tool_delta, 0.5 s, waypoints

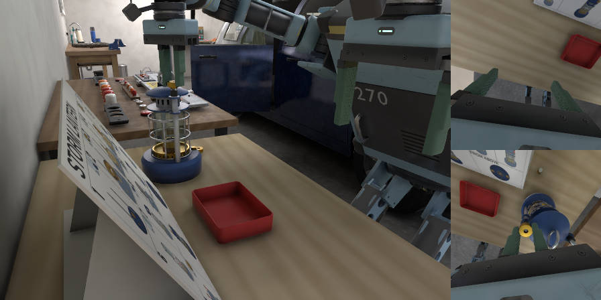R -113 108 694, 0 100 0, -85 0 53, 25. L 185 111 359, 0 100 0, -48 0 88, 110. Base. Camera 349, 0 36 93, 100 0 0

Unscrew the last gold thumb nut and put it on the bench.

R499500501501500371475 L500500500500500500500 B500500500
